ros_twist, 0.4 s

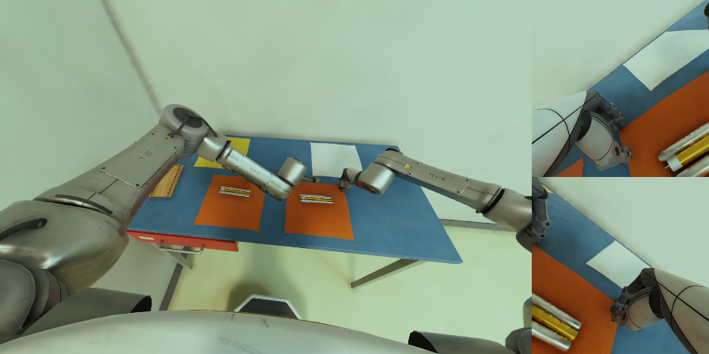R 626 -281 163, 3 0 -100, 100 -1 3, 0, tips 18 46 134, 26 56 136, 6 54 135, -11 56 132. L 635 -57 160, 2 0 -100, -100 0 -2, 34, tips 15 -26 134, 25 -76 136, 6 -76 135, -12 -76 131. Base. Head 6 50. Camera 133 6 795, 64 7 -77, 11 -99 0

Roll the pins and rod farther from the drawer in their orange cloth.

right_twist: {linear: {x: -0.003, y: 0.002, z: 0.000}, angular: {x: 0.00, y: 0.00, z: 0.00}}
right_gripper: {position: 0.048}
right_thumb: {thumb_x: -0.013, thumb_y: -0.077, thumb_z: 0.002}
right_index: {index_x: 0.000, index_y: 0.076, index_z: 0.002}
right_middle: {middle_x: 0.000, middle_y: 0.066, middle_z: 0.000}
right_ring: {ring_x: 0.000, ring_y: 0.065, ring_z: 0.000}
left_twist: {linear: {x: -0.004, y: -0.001, z: 0.000}, angular: {x: 0.00, y: 0.00, z: 0.00}}
left_gripper: {position: 0.049}
left_thumb: {thumb_x: -0.003, thumb_y: 0.016, thumb_z: 0.000}
left_index: {index_x: 0.000, index_y: -0.020, index_z: 0.000}
left_middle: {middle_x: 0.000, middle_y: -0.020, middle_z: 0.000}
left_ring: {ring_x: 0.000, ring_y: -0.020, ring_z: 0.000}
cmd_vel: {linear: {x: 0.000, y: 0.000}, angular: {z: 0.000}}
head: {pan: 0.00, tilt: 0.00}
